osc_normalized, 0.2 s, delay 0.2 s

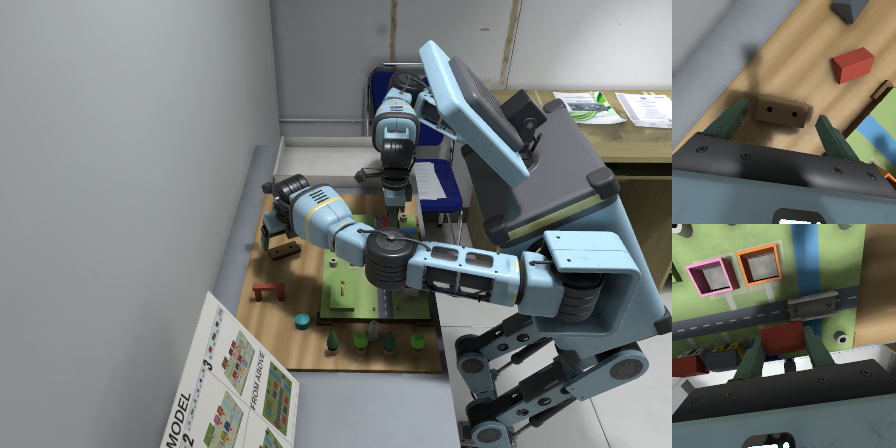R 377 -143 92, 1 0 -100, 4 -100 0, 51. L 655 -112 58, 19 -33 -93, -87 -50 0, 94. Base. Camera 473 1008 952, 3 -80 -60, -100 -3 -1

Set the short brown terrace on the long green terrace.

[-0.051, 0.054, -0.041, 0.000, -0.002, -0.005, 0.16, 0.000, 0.000, 0.000, 0.000, 0.000, 0.000, -0.72, 0.000, 0.000, 0.000]
